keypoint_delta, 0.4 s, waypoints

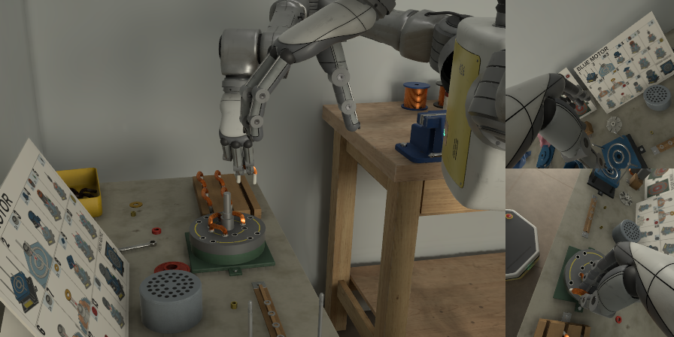R -14 408 1109, 3 93 36, -12 36 -92, 3, tips 17 41 134, 26 60 135, 7 59 136, -11 46 61. L 59 192 668, 0 100 0, 97 0 24, 104, tips 9 10 133, 25 -112 135, 6 -113 135, -11 -113 131. Base. Camera 566, 0 35 94, 100 0 0

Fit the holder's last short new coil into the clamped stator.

R523483449452501490468498500t500513496i498494498m499494497r500500500 L500500500 B500500500
